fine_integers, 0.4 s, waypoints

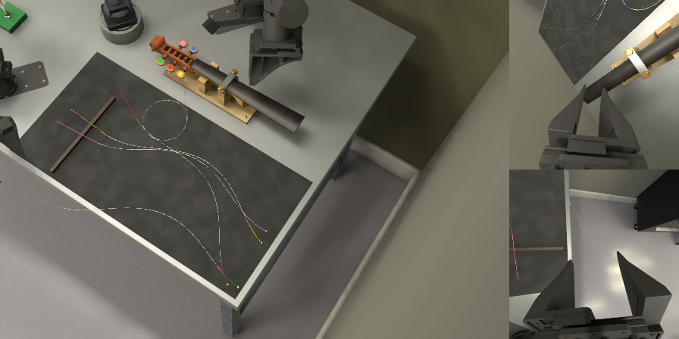R 317 -308 110, 54 11 -84, 66 -67 34, 75. L 313 207 150, 51 -21 -83, -79 27 -55, 28. Camera 932 -60 1290, -35 16 -92, 35 93 3
31688,-30766,11044,26230,12136,8349,7500,31319,20687,14975,-15773,22435,-7022,2819

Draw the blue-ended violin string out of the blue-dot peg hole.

31687,-30766,11045,26230,12136,8349,7500,28162,16810,15527,-9952,25641,-5506,2819
